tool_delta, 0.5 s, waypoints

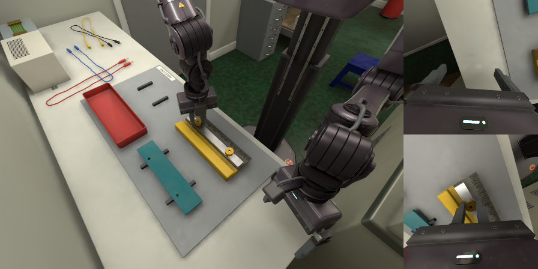R -18 499 425, 0 100 0, 97 0 25, 23. L 169 445 98, -11 96 -25, -28 21 94, 110. Base. Camera 554, -1 80 60, 100 1 0

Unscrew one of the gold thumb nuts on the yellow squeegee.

R501500500500500371477 L500500500 B500500500
